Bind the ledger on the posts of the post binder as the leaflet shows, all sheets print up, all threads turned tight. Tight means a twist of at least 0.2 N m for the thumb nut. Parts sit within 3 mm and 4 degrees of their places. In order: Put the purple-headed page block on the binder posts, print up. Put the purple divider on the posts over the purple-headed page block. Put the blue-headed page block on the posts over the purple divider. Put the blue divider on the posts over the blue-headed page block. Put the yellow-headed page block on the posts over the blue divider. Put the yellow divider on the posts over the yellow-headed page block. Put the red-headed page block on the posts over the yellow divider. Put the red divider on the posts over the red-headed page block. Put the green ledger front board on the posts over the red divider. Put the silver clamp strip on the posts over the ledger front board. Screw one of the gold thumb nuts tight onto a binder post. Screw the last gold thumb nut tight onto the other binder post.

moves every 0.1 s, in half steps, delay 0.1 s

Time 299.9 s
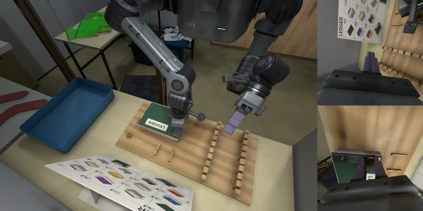C550 R511658346500600500474500403026e467547390 L545609314447565446529574561000e589640399

R500500500500602500500
R498500499500600500500
R498500499500602500500
R498500499500602500500
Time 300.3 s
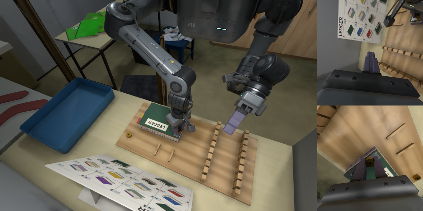C550 R511658347500600500414500449026e463554391 L545609314447565446529574561000e589640399

R498500499500600500500
R498500499500602500500e493522502
R498500499500602500500e498504499
R498500499500602500500e500498500
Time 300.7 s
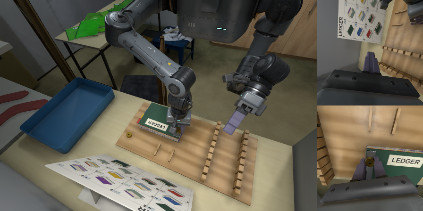C550 R511658347500600500403500525026e461560391 L545609314447565446529574561000e589640399

R498500499500602500500e500498500
R498500499500600500500e501494498
R498500499500600500500e500498500
R497500500500602500500e497500500
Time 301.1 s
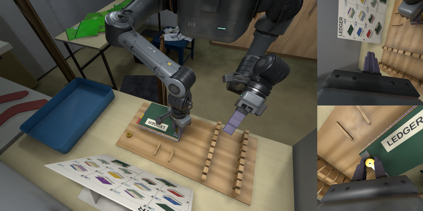C550 R511658346500600500448500586026e461560391 L545609314447565446529574561000e589640400

R497500500500602500500e497502500
R497500500500600500500e500498500 Le500500500
R497500500500602500500e499498502
R497500500500602500500e500498500 Le501500498
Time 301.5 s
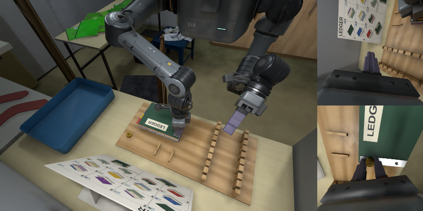C550 R511658346500600500523500597026e461560391 L545609314447565445529574561000e589640399

R497500500500600500500e498500499
R497498500500600500500e500500500 Le501500498
R497498500500602500500e498500499
R497498500500602500500
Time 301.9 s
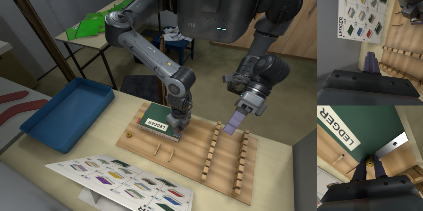C550 R511658346500600500585500553026e461560391 L545609314447565446529574561000e589641399

R499498502500602500500
R499498502500602500500e496522502
R499498502501594498500
R499498502501558498500
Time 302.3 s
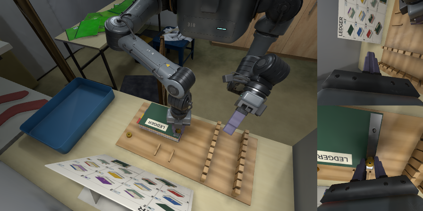C550 R511658346500600500598500478026e460564392 L545609314447565446529574561000e589640399

hold
R499498502500502500500
hold
R499498502500498500510
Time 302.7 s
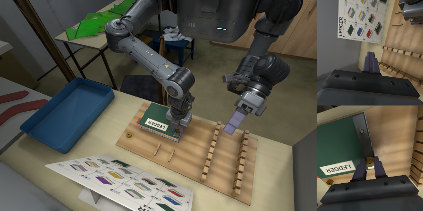C550 R511658346500600500588500453026e460566392 L545609314447565445529574561000e589640399

R499498502500500500509
R499498502500494500500
R499498502500456500500
R499498502500416500500
R502500501500400500500e507472495
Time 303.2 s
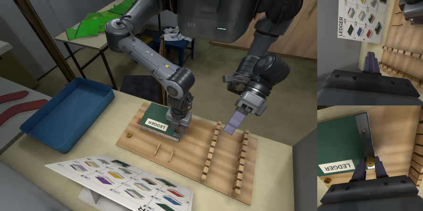C550 R511658346500600500594500465035e460565392 L545609314447565446529574561000e589640399

R503500500500398500500
R503500500500398500500
R500500500500398500500e507470495
R498500499500398500500
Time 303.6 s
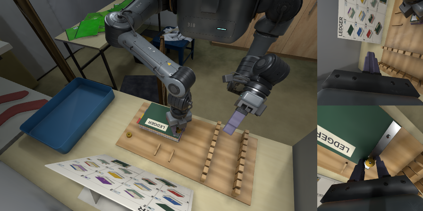C550 R511658346500600500591500541035e461560391 L545609314447565445529574561000e589641399

R500500500500400500500
R502500501500400500500e517468495
R500498500500398500500
R500498500500398500500
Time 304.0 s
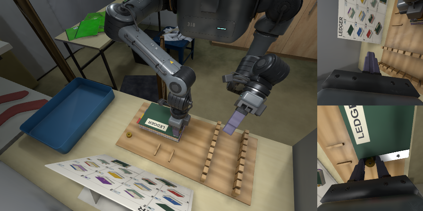C550 R511658346500600500536500593035e464553390 L545609314447565446529574561000e589640399

R500500500500400500500
R500500500500400500500e520466498
R500500500500400500500
R500500500500398500500
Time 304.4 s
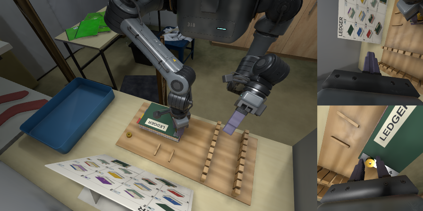C550 R511658346500600500461500592035e467546390 L545609314447565446529574561000e589641399

R500500500500398500500e508488499
R500500500500398500500e503496500
R500500500500400500500e500500500
R500500500500400500500e496498502
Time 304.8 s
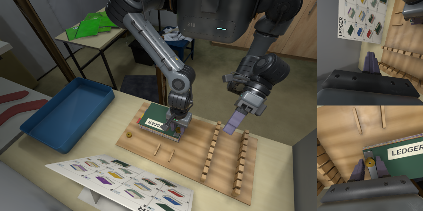C550 R511658346500600500407500537035e470543389 L545609314447565445529574561000e589640399

R500500500500400500500e497502500
R500500500500398500500
R500500500500398500500e500500500
R500500500500400500500e494506501
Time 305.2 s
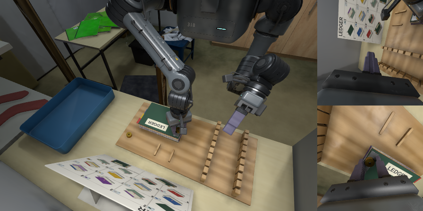C550 R511658346500600500408500462035e471542389 L545609314447565446529574561000e589640399

R500500500500400500500e500500500
R500500500500398500500e500500500
R500500500500398500500e497504500
R500500500500398500500e500498500
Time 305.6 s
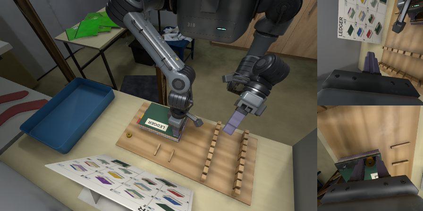C550 R511658346500600500461500408035e470542389 L545609314447565446529574561000e589641399

R500500500500406500465e500500500
R500500500500442500500
R500500500500478500500
hold
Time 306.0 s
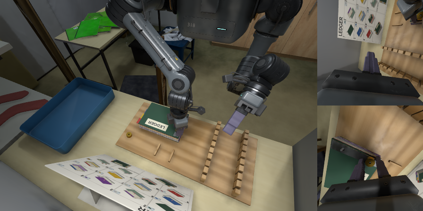C550 R511658346500600500523500403035e470542390 L545609314447565446529574561000e589641399

R500500500500506500500
R500500500500542500500
R500500500500582500500
R500500500500598500500
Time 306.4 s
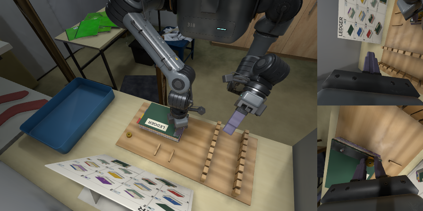C550 R511658346500600500512500401025e469543390 L545609314447565445529574561000e589641399

R500500500501600498500
R500500500501600498500
R500500500500602500500
R500500500500602500500
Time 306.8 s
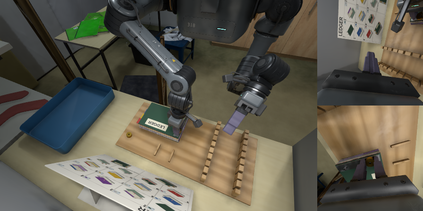C550 R511658346500600500440500420025e465550390 L545609314447565446529574561000e589641399

R500500500500602500500
R498500499500602500500
R498500499500600500500
R498500499500600500500e493522502
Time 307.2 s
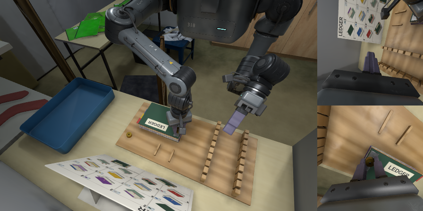C550 R511658346500600500401500485025e462558391 L545609314447565446529574561000e589641399

R498500499500602500500e497504500 Le502500501
R498500499500602500500e501494498
R498500499500602500500e500498500
R498500499500602500500e500498500
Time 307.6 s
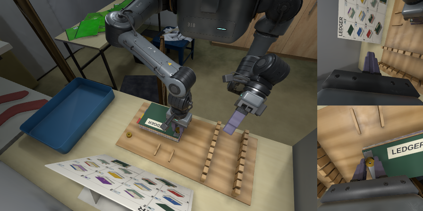C550 R511658346500600500419500559025e461560391 L545609314447565445529574561000e590641399

R498500499500602500500e498502499
R498500499500602500500e497498500 Le493498505
R498500499500602500500e499500502
R498500499500600500500e499500502
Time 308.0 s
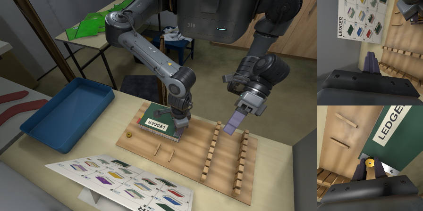C550 R511658346500600500484500599025e461560391 L545609314447565446529574561000e589641399

R497498500500600500500e496502499
R497498500499602502500e498498499
R497498500499602502500e500498497
R497498500500602500500e498496499
